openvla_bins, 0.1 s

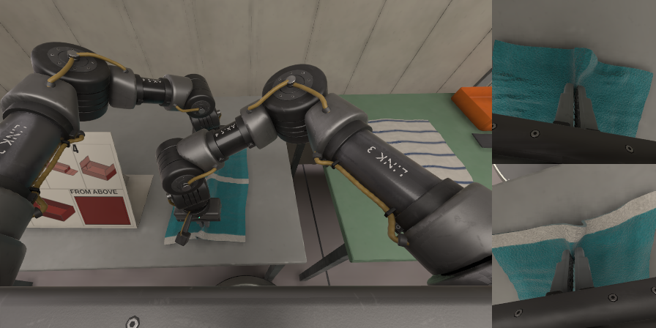R -122 173 620, -1 58 82, -100 0 -1, 5. L -118 -68 786, -1 30 96, 100 0 1, 4. Base. Head 0 55. Camera 1441, 0 -57 -82

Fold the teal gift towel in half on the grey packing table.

128 124 120 128 128 128 0 128 125 120 128 128 128 0 128 128 128 128 128
